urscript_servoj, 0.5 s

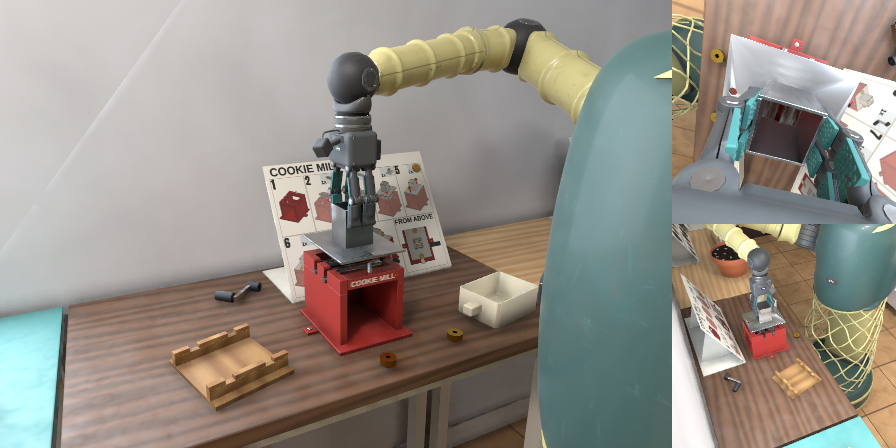R joints 121 48 71 128 109 81 15, 554 -136 220, 0 1 -100, 86 -51 -1, 56. Torso joints 585. Base. Camera 116 598 469, 52 -80 -30, -84 -54 -1
servoj([2.1061, 0.8454, 1.2352, 2.2333, 1.8980, 1.4169, 0.2683])
rq_move(128)
set_torso([0.585])
set_base([0.000, 0.000, 0.0000])

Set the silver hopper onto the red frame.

servoj([2.1070, 0.8422, 1.2363, 2.2317, 1.8998, 1.4167, 0.2694])
rq_move(151)
set_base([0.000, 0.000, 0.0006])
